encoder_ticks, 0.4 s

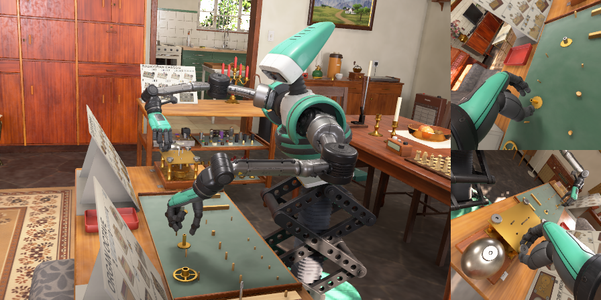R joints 116 27 -106 61 140 -83 -89, 589 -93 114, 0 -1 -100, -45 89 -1, 16, tips 14 30 124, 24 61 125, 6 62 125, -10 40 60, -21 39 55. L joints 33 82 -16 81 109 -64 -49, 528 504 63, 0 0 -100, -81 58 0, 30, tips 15 -24 124, 24 -69 125, 6 -69 125, -10 -40 66, -22 -39 60. Torso joints 134. Base. Camera 603 1579 595, -15 -95 -27, -99 13 8
3364,2355,845,2747,3635,1109,1040,16,14,30,124,24,61,125,6,62,125,-10,40,60,-21,39,55,2422,2983,1871,2969,3292,1320,1495,30,15,-24,124,24,-69,125,6,-69,125,-10,-40,66,-22,-39,60,134,0,0,2048

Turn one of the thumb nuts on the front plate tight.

3508,2522,706,3090,3481,1536,1667,2,17,47,119,23,54,123,6,53,122,-10,41,57,-21,40,52,2420,2982,1875,2969,3291,1319,1496,30,15,-25,124,23,-69,126,6,-68,125,-10,-40,66,-22,-39,60,134,0,0,2048
